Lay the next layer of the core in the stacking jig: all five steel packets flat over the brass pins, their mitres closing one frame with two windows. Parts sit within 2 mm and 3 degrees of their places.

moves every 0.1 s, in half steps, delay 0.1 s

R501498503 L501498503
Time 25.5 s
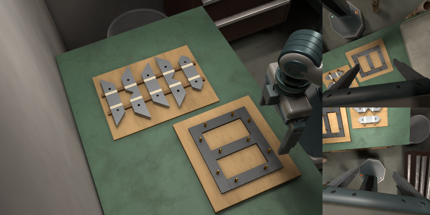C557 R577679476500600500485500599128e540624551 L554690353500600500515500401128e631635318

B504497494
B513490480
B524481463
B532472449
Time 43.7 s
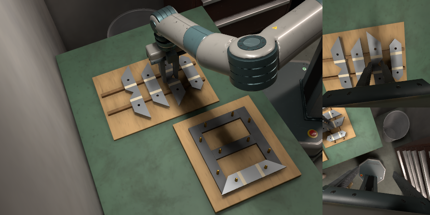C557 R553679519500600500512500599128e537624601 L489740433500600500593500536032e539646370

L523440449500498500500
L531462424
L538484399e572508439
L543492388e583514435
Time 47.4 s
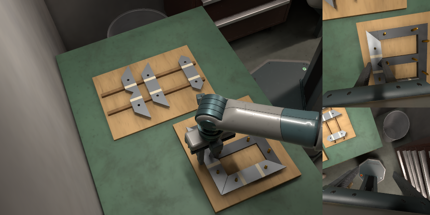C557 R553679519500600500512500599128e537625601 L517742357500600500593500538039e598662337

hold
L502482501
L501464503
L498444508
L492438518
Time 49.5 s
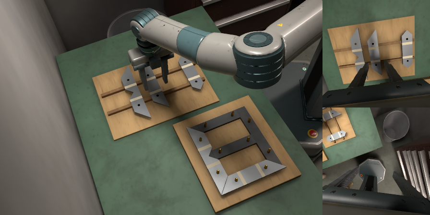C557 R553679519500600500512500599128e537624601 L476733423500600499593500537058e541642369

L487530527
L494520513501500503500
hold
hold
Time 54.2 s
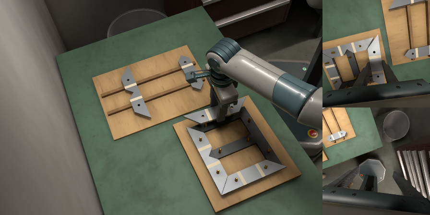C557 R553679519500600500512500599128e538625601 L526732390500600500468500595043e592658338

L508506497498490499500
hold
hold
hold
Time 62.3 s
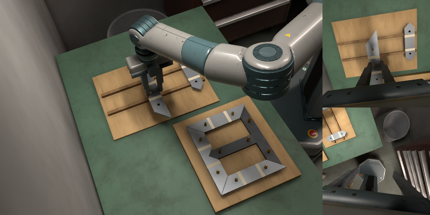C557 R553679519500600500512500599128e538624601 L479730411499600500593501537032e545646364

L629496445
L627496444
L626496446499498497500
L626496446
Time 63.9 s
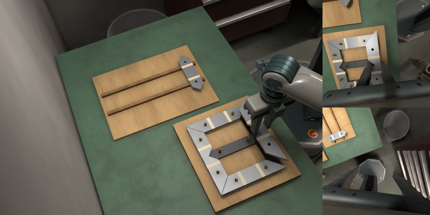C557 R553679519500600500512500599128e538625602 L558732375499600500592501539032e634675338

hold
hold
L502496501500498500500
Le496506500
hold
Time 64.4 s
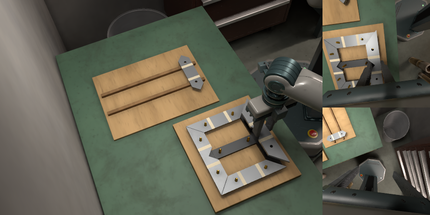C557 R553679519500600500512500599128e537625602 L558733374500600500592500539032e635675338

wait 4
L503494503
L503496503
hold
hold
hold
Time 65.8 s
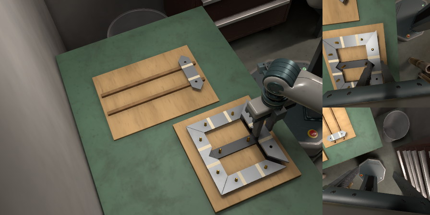C557 R553679519500600500512500599128e538625602 L558736375500600500592500539032e635675338

L502528501
L501520503
L501512503e500506500
L503504503
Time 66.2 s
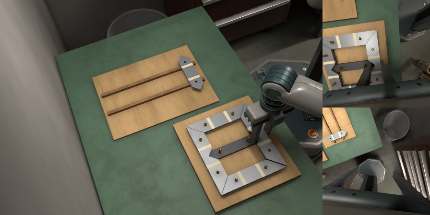C557 R553679519500600500512500599128e538625602 L558741374500600500592500539032e635675338

hold
L504498502
hold
hold
L504500502500500500510
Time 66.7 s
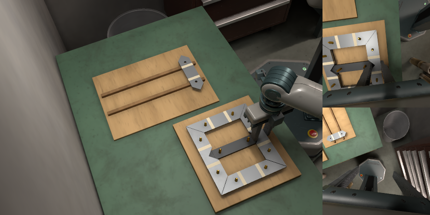C557 R553679519500600500512500599128e538625601 L558742375500600500592500539032e635676338

L504500502500500500506
L502500501
hold
hold
hold
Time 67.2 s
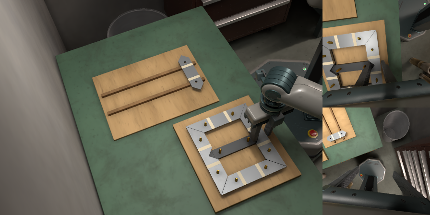C557 R553679519500600500512500599128e537625601 L558742375500600500592500539038e635676338

L502480501
L501462503
L496444509
L489440519
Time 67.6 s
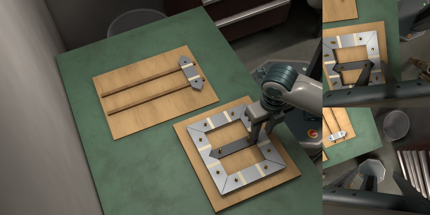C557 R553679519500600500512500599128e537625601 L558738375500600500592500539038e635675338

L473452540
L456472561e409470487
L437488584500502500500e375458489
L426494598500502500520
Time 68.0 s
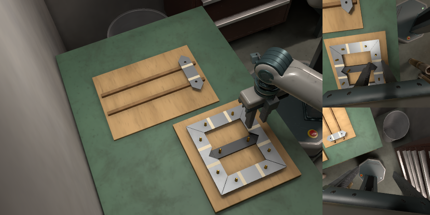C557 R553679519500600500512500599128e538625601 L552731382500600500592500539038e626672336

L421496605
L421498609
L420498611502502501500
L420498611
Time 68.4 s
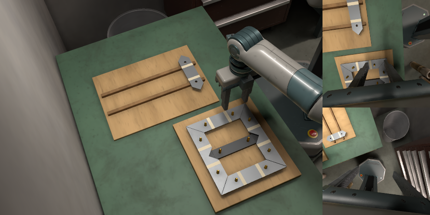C557 R553679519500600500512500599128e537624601 L538731400500600499592500538058e598660337

L419498610
L419498610
L419498610e358456580
L419498608502502501500
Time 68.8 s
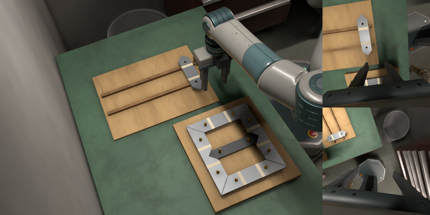C557 R553679519500600500512500599128e537624601 L522731422500600500593500537058e563648350

L426504598
L437512585
L453524564
L468532545
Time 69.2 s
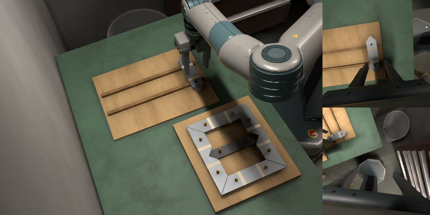C557 R553679519500600500512500599128e538624601 L511732436501600500593499537058e548645361

L482530525
L492522512
hold
hold
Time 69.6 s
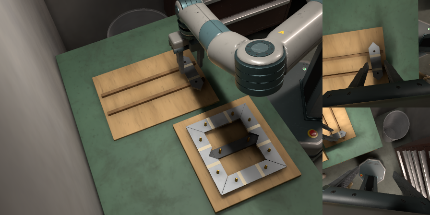C557 R553679519500600500512500599128e537624601 L507738441501600500593499537058e542646367

hold
L499508502
L498518504499502502500
L498528504e490508508
L501530503
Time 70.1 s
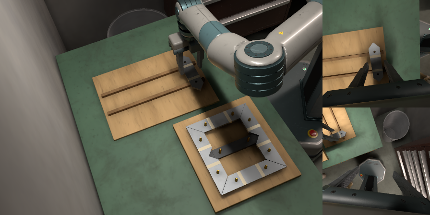C557 R553679519500600500512500599128e538624601 L507740441500600500593500536058e541648367

L502526501
L502518501
hold
hold
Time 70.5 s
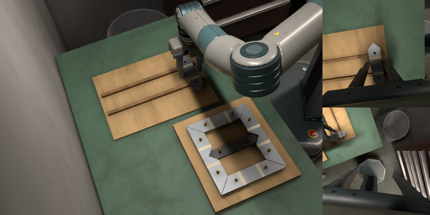C557 R553679519500600500512500599128e538624601 L507744441500600500593500536058e540649368

hold
L502498501500500500474
hold
hold
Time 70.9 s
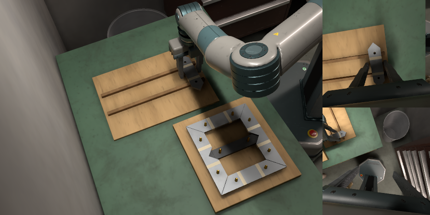C557 R553679519500600500512500599128e538624601 L507745441500600500593500536043e540649368

hold
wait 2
L502478501
L502458501500498500500
L504434495500490500500
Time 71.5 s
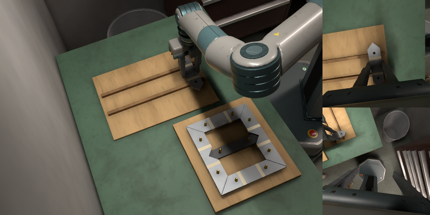C557 R553679519500600500512500599128e537624601 L507744441500600500593500536043e541649368

L509426484499480502500
L518440466499468502500e536478470
L524464447500460500500e550488457
L532484431500456500500
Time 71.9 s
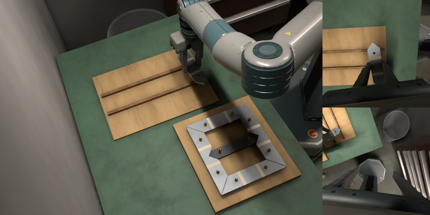C557 R553679519500600500512500599128e537624601 L509732435499600500586501551043e547645362

L533494423500456500500
L535494419500456500500
L537496420498454499500
L537496420498454499500
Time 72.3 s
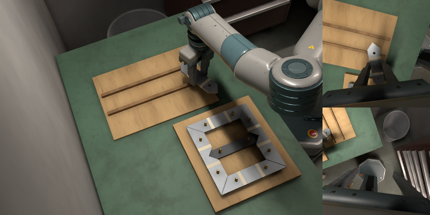C557 R553679519500600500512500599128e538624601 L514732423499600500571500570043e558647354

L535496419498454499500
L535494419500456500500
L535494419500456500500
L536496417498454499500
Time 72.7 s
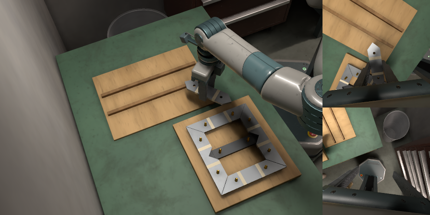C557 R553679519500600500512500599128e538624601 L520732406499600500546500589043e577653343

L535496419498454499500
L535496419498454499500
L535496419498456499500
L538496418500456500500
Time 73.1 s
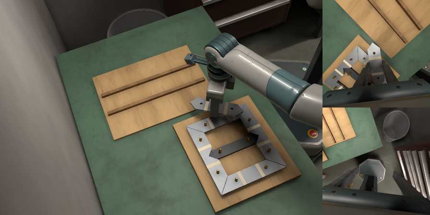C557 R553679519500600500512500599128e538625601 L525732393500600500522500598043e588657339

L538496418500454500500
L535496419500454500500
L534496421498454499500e569530494
L531498428498456499500e559528496
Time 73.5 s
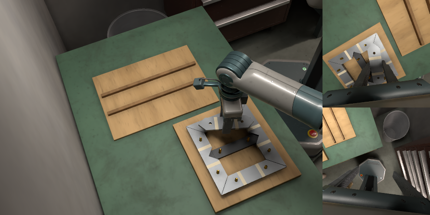C557 R553679519500600500512500599128e538625601 L532732378500600500494500600043e604663336

L528502438498456499500e549526498
L522506453498462499500e533516500
L517510468498468499500e524512500
L510508483
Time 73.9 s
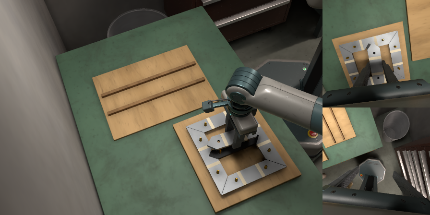C557 R553679519500600500512500599128e538625602 L536733367500600500468500595043e614667336

L505506494499492502500
hold
L502498501500498500500
hold
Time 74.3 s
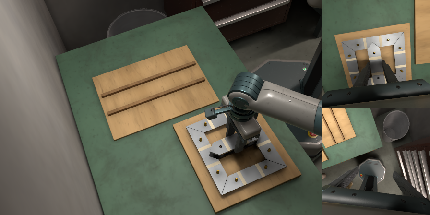C557 R553679519500600500512500599128e537625602 L536735366500600499463500593043e616669336

hold
L503494503
hold
L504498502500502500500
L502504501
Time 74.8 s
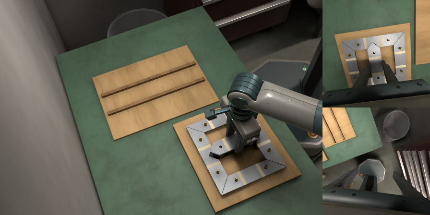C557 R553679519500600500512500599128e537624602 L536735366500600500462500593043e616668336

L502514501
L502522501
L502526501
L504526502
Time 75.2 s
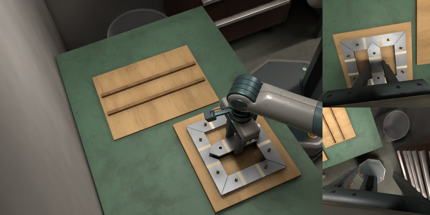C557 R553679519500600500512500599128e538624602 L536738366500600500463500593043e616668336

L501520503
L501512503
L501504503
hold
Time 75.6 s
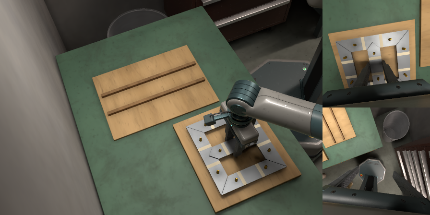C557 R553679519500600500512500599128e537624602 L536743366500600500463500593043e615668336

hold
L504500502500500500511
hold
hold
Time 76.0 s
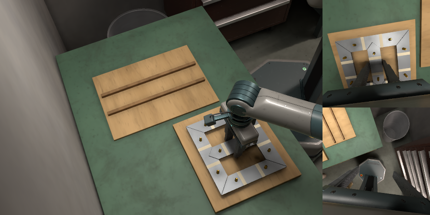C557 R553679519500600500512500599128e537624602 L536743366500600500463500593054e615668336

hold
L502482501
L502462501
L502432501
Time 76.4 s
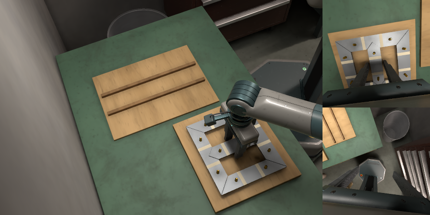C557 R553679519500600500512500599128e537625601 L537741366500600500463500593054e616668336

L501412503e496504500
L501400503
L501404503500500500526
L504422502
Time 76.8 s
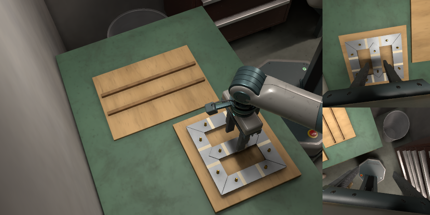C557 R553679519500600500512500599128e537625601 L536727366500600500463500593054e616668336

L504446502
L504470502
hold
hold
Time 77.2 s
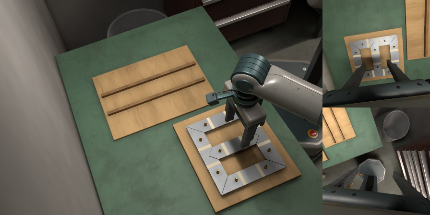C557 R553679519500600500512500599128e538625601 L537718366500600500463500593080e614667336

hold
hold
hold
hold
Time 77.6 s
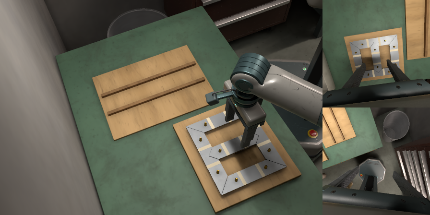C557 R553679519500600500512500599128e538625601 L537718366500600500463500593080e614667335

hold
hold
hold
hold
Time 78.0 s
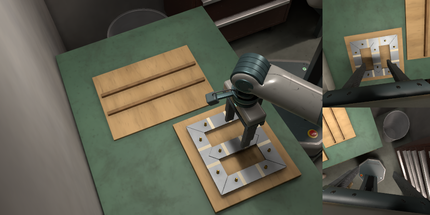C557 R553679519500600500512500599128e538625601 L537718366500600500463500593080e614667335

done
